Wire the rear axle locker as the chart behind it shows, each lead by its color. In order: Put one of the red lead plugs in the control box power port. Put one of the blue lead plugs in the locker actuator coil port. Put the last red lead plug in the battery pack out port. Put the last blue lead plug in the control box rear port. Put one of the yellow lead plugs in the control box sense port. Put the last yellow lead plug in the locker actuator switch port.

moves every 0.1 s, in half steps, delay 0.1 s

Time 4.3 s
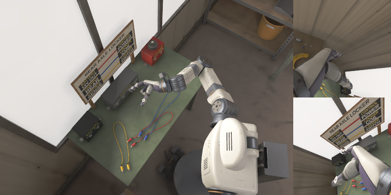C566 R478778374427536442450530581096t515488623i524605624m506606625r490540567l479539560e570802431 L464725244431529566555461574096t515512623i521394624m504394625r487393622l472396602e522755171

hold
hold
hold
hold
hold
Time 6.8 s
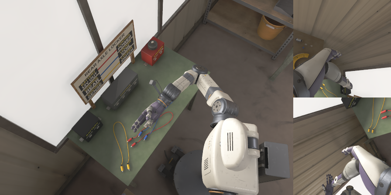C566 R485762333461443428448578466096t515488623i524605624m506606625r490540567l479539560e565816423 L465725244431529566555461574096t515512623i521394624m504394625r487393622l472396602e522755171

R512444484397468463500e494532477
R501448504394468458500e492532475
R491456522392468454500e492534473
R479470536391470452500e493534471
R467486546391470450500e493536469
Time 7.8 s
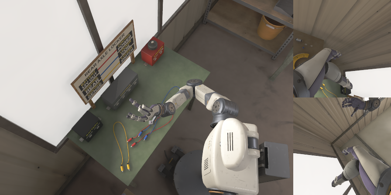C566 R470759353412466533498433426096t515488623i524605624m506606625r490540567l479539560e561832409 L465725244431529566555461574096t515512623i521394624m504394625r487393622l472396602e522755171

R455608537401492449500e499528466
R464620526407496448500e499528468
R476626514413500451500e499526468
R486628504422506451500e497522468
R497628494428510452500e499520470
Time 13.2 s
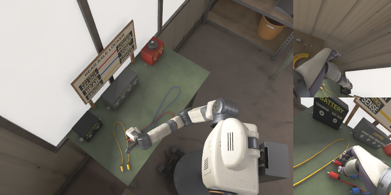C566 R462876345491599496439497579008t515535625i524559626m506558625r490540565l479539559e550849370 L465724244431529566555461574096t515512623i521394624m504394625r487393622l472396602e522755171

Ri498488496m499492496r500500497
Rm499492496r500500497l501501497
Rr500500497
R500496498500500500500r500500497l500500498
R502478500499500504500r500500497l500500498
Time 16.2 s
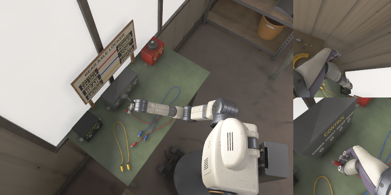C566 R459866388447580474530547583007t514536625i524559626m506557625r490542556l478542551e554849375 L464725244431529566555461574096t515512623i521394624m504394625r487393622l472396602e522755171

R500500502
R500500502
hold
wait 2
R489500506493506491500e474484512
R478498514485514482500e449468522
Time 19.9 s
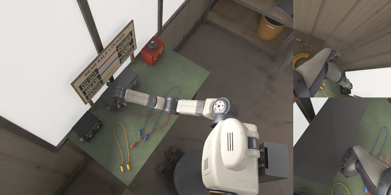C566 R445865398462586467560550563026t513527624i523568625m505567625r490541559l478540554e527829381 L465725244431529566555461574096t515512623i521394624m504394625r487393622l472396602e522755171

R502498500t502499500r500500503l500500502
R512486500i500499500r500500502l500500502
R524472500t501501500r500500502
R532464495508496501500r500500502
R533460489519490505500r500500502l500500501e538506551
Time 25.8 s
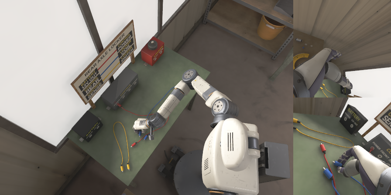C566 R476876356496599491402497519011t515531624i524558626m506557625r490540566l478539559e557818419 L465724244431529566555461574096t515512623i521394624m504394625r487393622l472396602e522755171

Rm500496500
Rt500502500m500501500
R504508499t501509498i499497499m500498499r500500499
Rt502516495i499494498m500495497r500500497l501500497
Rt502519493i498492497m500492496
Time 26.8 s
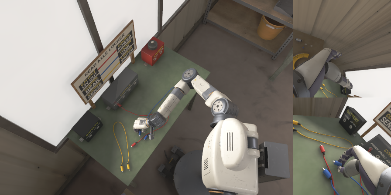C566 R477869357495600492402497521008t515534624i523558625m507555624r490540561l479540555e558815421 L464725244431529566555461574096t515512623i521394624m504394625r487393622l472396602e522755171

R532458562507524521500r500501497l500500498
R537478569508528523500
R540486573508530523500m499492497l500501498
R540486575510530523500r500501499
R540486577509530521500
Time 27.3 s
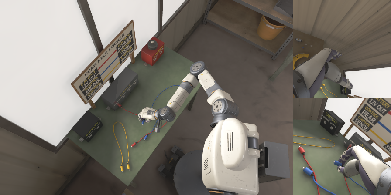C566 R485860374475597502412477542008t515534624i523558625m507555625r490541557l479541552e573809429 L465724244431529566555461574096t515512623i521394624m504394625r487393622l472396602e522755171

R541488581507532521500
R542488587507534519500m499491496r499501499e544460520
R544490588506534515500
R545490594506536511500
R548490598505538507500
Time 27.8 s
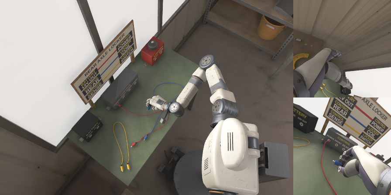C566 R496857397462591518433460563008t515534624i523558625m507555625r490542556l478541551e585798434 L465724244431529566555461574096t515512623i521394624m504394625r487393622l472396602e522755171

R546492598503538506500
R548494600501538504500
R546496600499538504500
R546496600497538505500
R546498600495536505500
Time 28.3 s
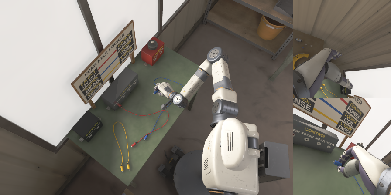C566 R508855423466589530460457581008t515534624i523558625m507555625r490542556l478541551e592784436 L465724244431529566555461574096t515512623i521394624m504394625r487393622l472396602e522755171

R546500602492536503500
R548504600488536504500
R546504598485534506500
R543504597481532507500
R543506593477530510500
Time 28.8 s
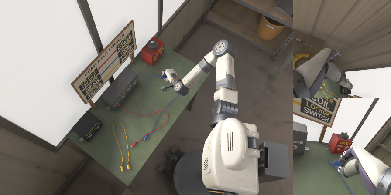C566 R521856449471591531489465593008t515534624i523558625m507555625r490542556l478541551e597768436 L465724244431529566555461574096t515512623i521394624m504394625r487393622l472396602e522755171

R542506587473526510500
R539508581471524511500e519456491
R536506577472522512500e521464491
R534508574470520513500
R533510572470520513500
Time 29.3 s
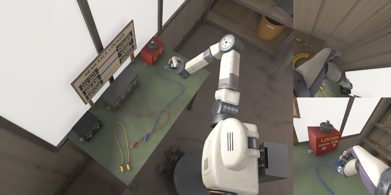C566 R531858470467593515514489598008t515534624i523558625m507555625r490542556l478541551e601757434 L465725244431529566555461574096t515512623i521394624m504394625r487393622l472396602e522755171

R529512570470520513500
R526516563470518513500
R514518554470518513500
R500524540472516512500
R492526526478514512500
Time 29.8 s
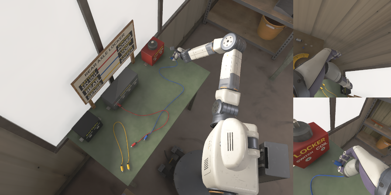C566 R536861486457590496530518594008t515534624i523558625m507555625r490542556l478541551e600757435 L465724244431529566555461574096t515512623i521394624m504394625r487393622l472396602e522755171

R490522514483510509500
R493512505490506504500
R496504503496502501500
R500500500
hold
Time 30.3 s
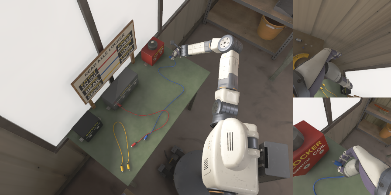C566 R534865489451587489534530589008t515534624i523558625m507555625r490542556l478541551e599761435 L465724244431529566555461574096t515512623i521394624m504394625r487393622l472396602e522755171

hold
hold
hold
hold
R487500508495506493500
R474500518487514484500
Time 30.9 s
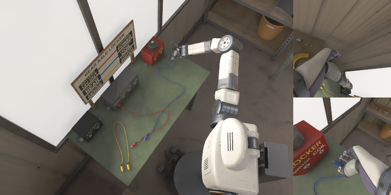C566 R534865489453588489536530589008t515534624i523558625m507555625r490542556l478541551e599762436 L465724244431529566555461574096t515512623i521394624m504394625r487393622l472396602e522755171

R461500524482518476500
R458500527480518475500
R458502527480518475500
R463502524482518478500
R474502514490512485500
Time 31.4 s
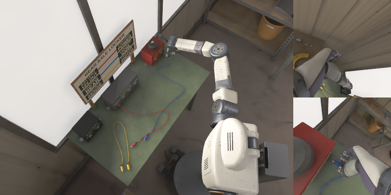C566 R524865495469593480555535576008t515534624i523558625m507555625r490542556l478541551e588785436 L465724245431529566555461574096t515512623i521394624m504394625r487393622l472396602e522755171

R483500509
R489500508
R491500507
R487500506
R484498504502500502500
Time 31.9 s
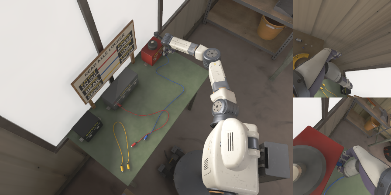C566 R521865497472594479558534574008t515534624i523558625m507555625r490542556l478541551e581791435 L465724244431529566555461574096t515512623i521394624m504394625r487393622l472396602e522755171

R481498505
R477498506503500504500
R472498504
R472498504
R474498502501500504500
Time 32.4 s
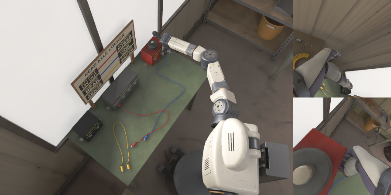C566 R519865498472594480559533574007t514535624i523559625m506556625r490542556l478541551e578793435 L465724244431528566555462574096t515512623i521394624m504394625r487393622l472396602e521755171

hold
hold
hold
R486498502
R496500501501498504500
R500502500498498502500
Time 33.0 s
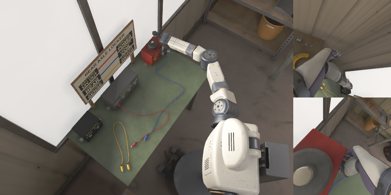C566 R519865498471594480559534574007t514535624i523559625m506556626r490542556l478541551e579792435 L465724244431528566555461574096t515512623i521394624m504394625r487393622l472396602e522755171

R504502499498498500500t502513496i499492498m500493497r500501500
R504500497t500505499i500497499m500498499
Rt499499500i500501500m500501500r500499500
R502502498t499497500i499503500m499504500r500499500
Rt499496500i499505500m499505500
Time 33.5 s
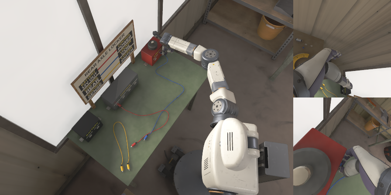C566 R520865498471593479558535574012t515533624i523561626m506558626r490542556l478541551e580792435 L465724244431529566555461574096t515512623i521394624m504394625r487393622l472396602e522755171

R502500500t499492500i500508500m500511500r500500503l500500503
Rt500495500i501505500m500508500r500499504l500499503
Rr500499507l500499504
Rt501500500l501499505
R502496500r500500504l500500503
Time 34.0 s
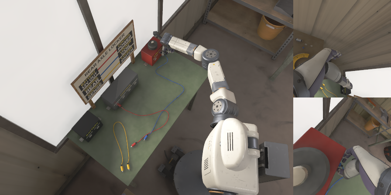C566 R520865498471593479558535574026t514526624i524567626m506568626r490540563l478540556e580792435 L465724244431529566555461574096t515512623i521394624m504394625r487393622l472396602e522755171

R512482498r500500502l500500502
R521468493502500500500r500500502l500500501
R522456470510496500500l501499502
R514456445520492499500
R498468421528488498500
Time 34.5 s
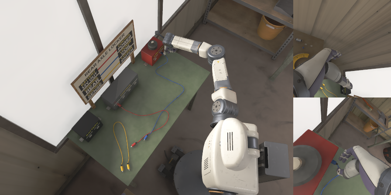C566 R524857493472595486556528578026t515527624i524567626m506568626r490540566l479539559e591780437 L465724245431529566555461574096t515512623i521394624m504394625r487393622l472396602e522755171

R480486412534486499500
R470498408535486501500
R470500408534486499500
R469500404534484499500
R466498400535482501500
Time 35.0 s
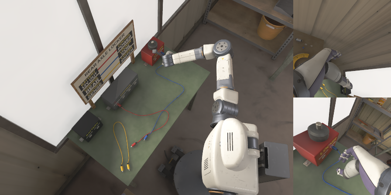C566 R518855470474596512546501589026t515527624i524567626m506568626r490540566l479539559e594774437 L464725245431529566555461574096t515512623i521394624m504394625r487393622l472396602e522755171

R465498392533482501500
R465500390529482502500
R462502388522478501500
R462502388518478501500
R463502390512478500500
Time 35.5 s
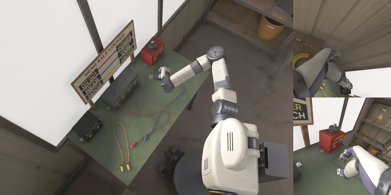C566 R508855442469590530529479593026t515527624i524567626m506568626r490540566l479539559e587791435 L464724244431529566555461574096t515512623i521394624m504394625r487393622l472396602e522755171

R463504390506476501500
R463504390504474499500e458560480
R465504392502476500500
R463504392500476500500
R463506392498474500500
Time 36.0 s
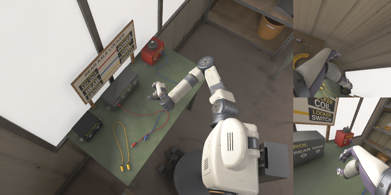C566 R498855414462589526509476597026t515527624i524567626m506568626r490540566l479539559e577808430 L464725244431529566555461574096t515512623i521394624m504394625r487393622l472396602e521755171

R463508392498474500500
R465508392496474501500e448548462
R463508394496474499500e445542460
R463506394495474497500e445540456
R463508394495476495500e444540452
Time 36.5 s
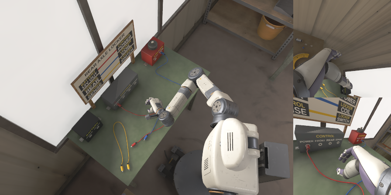C566 R488857386459590514486478597026t515527624i524567626m506568626r490540566l479539559e563821419 L465724244431529566555461574096t515512623i521394624m504394625r487393622l472396602e522755171

R463510392495474493500e439536447
R461510395497474492500e439532445
R461510395496474490500e438528439
R461512395498476488500e437524435
R463512394500476486500e437518431
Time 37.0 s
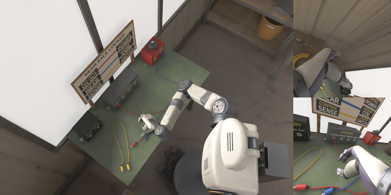C566 R478860357464593503463483591026t515527624i524567626m506568626r490540566l479539559e547829404 L465724244431529566555461574096t515512623i521394624m504394625r487393622l472396602e521755171

R463512394500476484500e438512429
R462516399500474484500e443508430
R465526420499474482500e457502446
R472534450499476480500
R482532478499482482500
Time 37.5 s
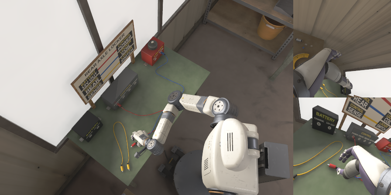C566 R470866335480598497442491581026t515527624i524567626m506568626r490540566l479539559e534831389 L464725244431529566555461574096t515512623i521394624m504394625r487393622l472396602e522755171

R491524497500488486500
R496512503
hold
hold
hold
hold
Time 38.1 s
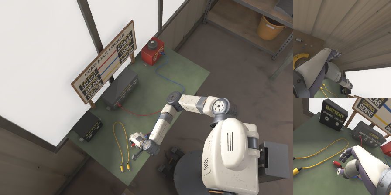C566 R469869334486599496437495578026t515527624i524567626m506568626r490540566l479539559e533830389 L465724244431529566555461574096t515512623i521394624m504394625r487393622l472396602e522755171

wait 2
R497512509499498496500
R493524517501498492500
R492530515501500492500
R495528507t500504501i500494500m500494500
R500522502
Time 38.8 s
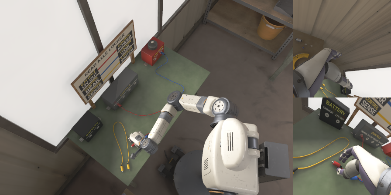C566 R468874337491599496436498577025t515527624i524567626m506567626r490540566l479539560e534831389 L464724245431529566555461574096t515512623i521394624m504394625r487393622l472396602e522755171

R500516500t500505500i500493500m500494500
R500508500t500507500i500493500m500494500
Ri500493500m500495500
Rm500495500
Rt501501499i500499499m500494500
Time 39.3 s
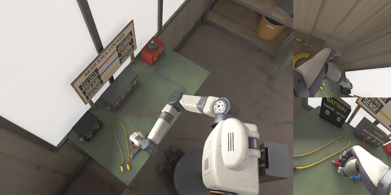C566 R468876337491599495436498577011t514532626i524558627m506558626r490540566l479539560e535831389 L465724244431528566555461574096t515512623i521394624m504394625r487393622l472396602e522755171

Rm500494500
Rt501509498i499494498m500499499
Rt501518496i498491498m500498498r500500498l500500498
Rt501524493i498488497m500495497r500500497
Rt502524492i497487496m500492496r500500497l501500497
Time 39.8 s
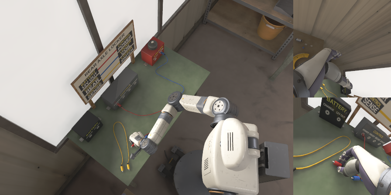C566 R468876337491599496436497577008t515533625i524557627m506555625r490540565l479539558e535831389 L465724244431529566555461574096t515512623i521394624m504394625r487393622l472396602e522755171

Ri497486495m499491496r500500497
Rr500500497l501501498
R502498502500498500500r500500497l500500498
R502478502501498504500
R498452502498504510500t503523492r500500497l500500498e494488511
